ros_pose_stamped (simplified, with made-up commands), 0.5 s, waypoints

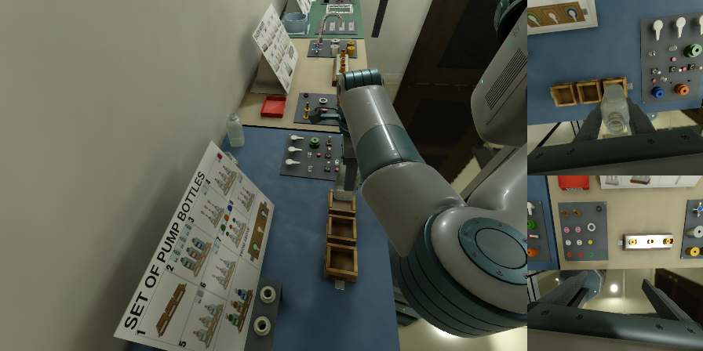R 439 -381 277, 0 0 -100, 0 -100 0, 128. L 415 286 143, -11 -2 -99, 20 -98 0, 51. Base. Camera 441 742 662, 28 -58 -77, -93 -36 -7
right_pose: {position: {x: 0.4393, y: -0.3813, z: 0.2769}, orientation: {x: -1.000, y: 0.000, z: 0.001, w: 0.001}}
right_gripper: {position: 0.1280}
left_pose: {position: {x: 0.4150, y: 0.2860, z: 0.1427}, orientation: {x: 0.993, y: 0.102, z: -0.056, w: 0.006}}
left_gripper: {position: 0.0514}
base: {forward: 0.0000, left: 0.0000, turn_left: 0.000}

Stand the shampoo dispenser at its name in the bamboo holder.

right_pose: {position: {x: 0.4395, y: -0.3812, z: 0.2769}, orientation: {x: -1.000, y: 0.000, z: 0.001, w: 0.001}}
left_pose: {position: {x: 0.4105, y: 0.2841, z: 0.1227}, orientation: {x: 0.995, y: 0.084, z: -0.060, w: 0.006}}
left_gripper: {position: 0.0415}
base: {forward: 0.0000, left: -0.0001, turn_left: 0.000}
